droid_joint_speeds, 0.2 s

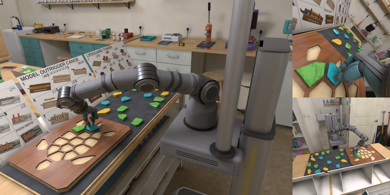R joints -52 64 -38 53 3 90 121, 510 201 58, 0 0 -100, -8 -100 0, 1, tips 13 29 105, 13 48 106, 6 36 63. Torso joints 505. Base. Camera -116 824 589, 43 -79 -44, -89 -46 -4

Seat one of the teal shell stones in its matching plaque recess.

[0.00, 0.00, 0.00, 0.00, 0.00, 0.00, 0.00, 1.00, 0.001, 0.004, 0.002, 0.000, -0.003, 0.002, 0.000, 0.000, 0.000, 0.000, 0.000, 0.000, 0.00]
